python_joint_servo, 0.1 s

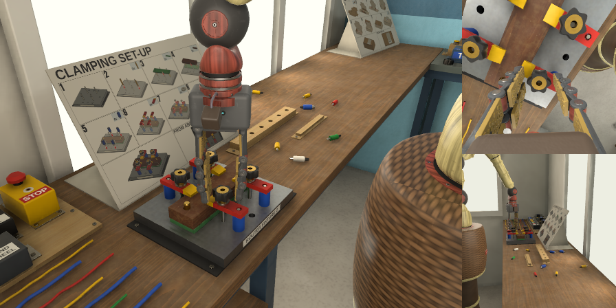R joints -35 0 39 111 0 30 88, 375 245 98, 0 0 -100, -80 -60 0, 43. Torso joints 263. Base. Camera 7 630 460, 59 -65 -49, -75 -67 -1
arm.servo_j([-0.614, 0.003, 0.683, 1.931, 0.007, 0.519, 1.536])
arm.gripper.move(0.043)
torso.move(0.263)
base.move(0.000, 0.000, 0.000)

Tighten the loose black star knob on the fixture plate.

arm.servo_j([-0.613, -0.018, 0.666, 1.938, 0.007, 0.550, 1.536])
